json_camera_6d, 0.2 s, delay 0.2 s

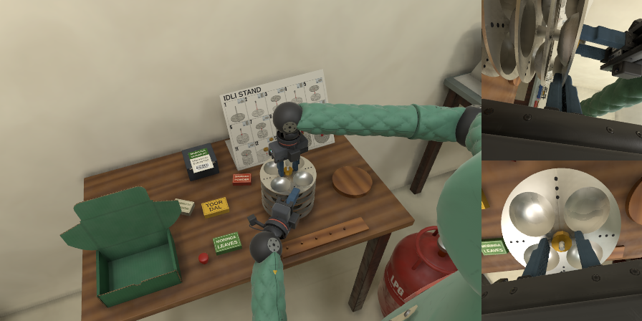R 151 29 1101, 9 70 70, 92 -34 22, 40. L 167 100 1054, 48 -65 59, -9 -70 -71, 3. Base. Camera 991, -9 -70 -71
{"right": {"position": [0.151, 0.029, 1.101], "rotation": [-0.390, -0.625, 0.676, 0.916, -0.336, 0.218], "gripper": 0.040}, "left": {"position": [0.167, 0.100, 1.054], "rotation": [-0.875, -0.284, 0.392, -0.088, -0.704, -0.705], "gripper": 0.003}, "base": [0.000, 0.000, 0.000]}

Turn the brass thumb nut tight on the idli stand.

{"right": {"position": [0.151, 0.029, 1.101], "rotation": [-0.958, -0.131, 0.254, 0.270, -0.698, 0.663], "gripper": 0.040}, "left": {"position": [0.167, 0.100, 1.054], "rotation": [-0.875, -0.284, 0.392, -0.088, -0.704, -0.705], "gripper": 0.000}, "base": [0.000, 0.000, 0.000]}
